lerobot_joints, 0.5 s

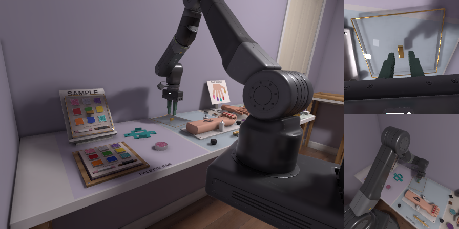R joints 21 54 75 0 51 -106, 568 -267 61, 0 0 -100, 100 -10 0, 26. Torso joints 476. Base. Camera 3 514 318, 56 -78 -27, -80 -59 5
{"j1.pos": 21.2, "j2.pos": 54.0, "j3.pos": 74.7, "j4.pos": -0.1, "j5.pos": 51.0, "j6.pos": -105.6, "grip.pos": 24, "t1.pos": 476.1, "forward.pos": 0.0, "left.pos": 0.0, "turn_left.pos": 0.0}

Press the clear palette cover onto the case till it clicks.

{"j1.pos": 21.3, "j2.pos": 56.8, "j3.pos": 75.1, "j4.pos": -0.1, "j5.pos": 47.9, "j6.pos": -106.2, "grip.pos": 24, "t1.pos": 476.1, "forward.pos": 0.0, "left.pos": -0.1, "turn_left.pos": 0.0}
